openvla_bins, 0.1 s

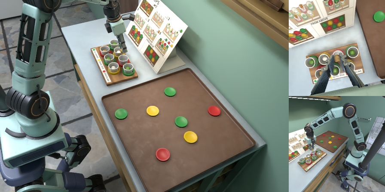R -110 -253 1243, 15 57 81, 40 71 -58, 22. Base. Camera 918, 4 -65 -76

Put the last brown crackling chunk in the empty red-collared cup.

128 132 131 128 128 128 33 128 128 128
